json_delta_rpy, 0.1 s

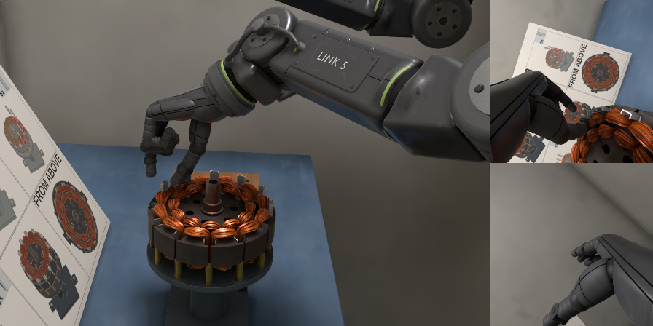R 587 -84 390, 58 81 12, 81 -59 5, 81, tips 13 -10 103, 18 89 104, 3 90 105, -11 90 102, -24 88 86. L 483 186 181, 22 29 -93, -92 38 -10, 11, tips 12 -23 105, 13 -56 106, 5 -37 59, -8 -33 52, -18 -34 47. Base. Camera 363 899 572, 3 -89 -46, -100 -7 6

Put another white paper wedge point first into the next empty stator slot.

{"left": {"position": {"x": 3.5, "y": -2.0, "z": 0.1}, "rotation": {"roll": 0.7, "pitch": 1.4, "yaw": 0.0}, "grip": 0.15, "ring": {"ring_x": 0.1, "ring_y": -0.2, "ring_z": 1.7}}}
